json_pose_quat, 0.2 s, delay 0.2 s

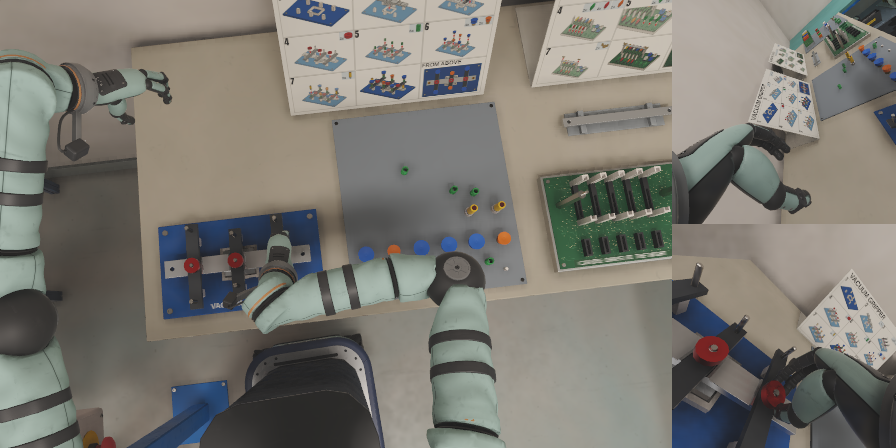R 433 -32 59, 1 0 -100, 97 -23 1, 13, tips 3 26 103, 21 54 106, 5 51 103. L 662 121 296, 0 0 -100, -49 87 0, 50, tips 13 -8 105, 20 -71 106, 5 -71 106. Base. Camera 308 -125 1042, 17 -2 -99, -15 -99 0
{"right": {"position": [0.433, -0.032, 0.059], "rotation": [0.003, 0.784, 0.621, 0.005], "gripper": 0.013, "thumb": [0.003, 0.026, 0.103], "index": [0.021, 0.054, 0.106], "middle": [0.005, 0.051, 0.103]}, "left": {"position": [0.662, 0.121, 0.296], "rotation": [0.002, -0.252, 0.968, 0.001], "gripper": 0.050, "thumb": [0.013, -0.008, 0.105], "index": [0.020, -0.071, 0.106], "middle": [0.005, -0.071, 0.106]}, "base": [0.000, 0.000, 0.000]}

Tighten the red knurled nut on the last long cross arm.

{"right": {"position": [0.433, -0.028, 0.062], "rotation": [-0.001, 0.783, 0.622, 0.002], "gripper": 0.031, "thumb": [0.013, 0.017, 0.105], "index": [0.020, 0.062, 0.105], "middle": [0.005, 0.060, 0.105]}, "left": {"position": [0.662, 0.123, 0.296], "rotation": [0.002, -0.253, 0.968, 0.000], "index": [0.020, -0.071, 0.105]}}
